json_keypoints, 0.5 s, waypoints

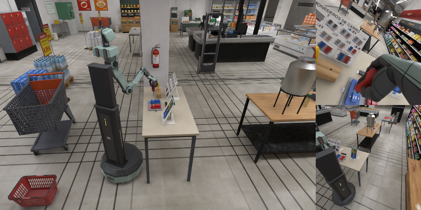R 560 -262 1109, 1 0 -100, 20 -98 0, 36, tips 19 27 149, 31 82 150, 8 82 150, -14 52 67. Base. Camera -1429 -1126 2133, 79 32 -52, 37 -93 0
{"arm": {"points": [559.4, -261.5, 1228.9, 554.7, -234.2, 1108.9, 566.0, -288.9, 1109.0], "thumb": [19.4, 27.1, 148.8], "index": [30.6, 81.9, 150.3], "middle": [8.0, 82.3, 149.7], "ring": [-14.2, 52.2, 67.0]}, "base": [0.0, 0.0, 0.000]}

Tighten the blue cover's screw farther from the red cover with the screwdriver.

{"arm": {"points": [544.9, -261.4, 1208.6, 540.9, -240.7, 1088.7, 548.0, -281.3, 1088.5], "thumb": [22.6, 58.1, 139.9], "index": [28.8, 65.7, 146.0], "middle": [7.4, 68.6, 144.6], "ring": [-14.2, 52.3, 67.1]}}
